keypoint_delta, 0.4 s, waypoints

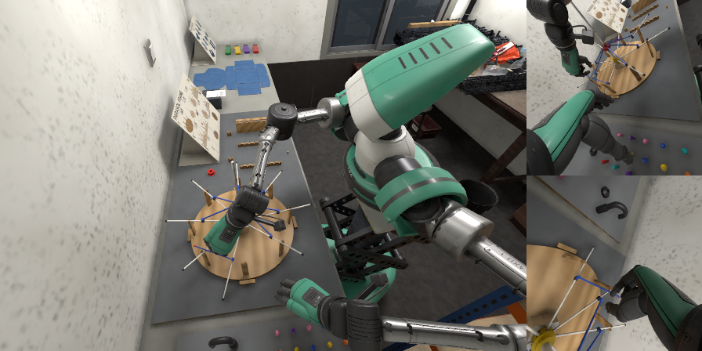R -139 658 361, -37 79 49, -41 34 -85, 4, tips 15 33 125, 16 60 125, 6 44 74, -10 40 66, -21 39 60. L 91 650 181, 0 100 -1, 68 -1 -73, 96, tips 15 12 123, 21 -106 124, 4 -106 125, -12 -107 122, -28 -104 102. Base. Camera 826, -1 73 69, 100 2 0

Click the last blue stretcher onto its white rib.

R494564487489501493492500491t500500500i500500500m500500500r500501500l500500500 L500500500 B500500500
